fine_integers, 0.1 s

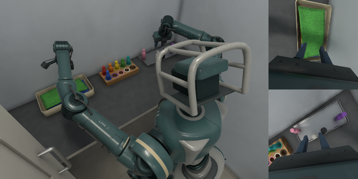R 488 -427 135, 32 -20 -93, -53 -85 0, 37. L 647 189 154, 23 14 -96, 91 -39 16, 44. Base. Camera -73 391 781, 47 -47 -75, -72 -69 -2
48817,-42707,13510,28672,-8207,5644,3671,64735,18912,15436,25715,17323,4302,4415,0,0,0

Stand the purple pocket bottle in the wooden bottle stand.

47859,-46848,13409,28571,-8449,5624,3671,64729,18907,15445,25717,17325,4309,4415,-5,-1,0
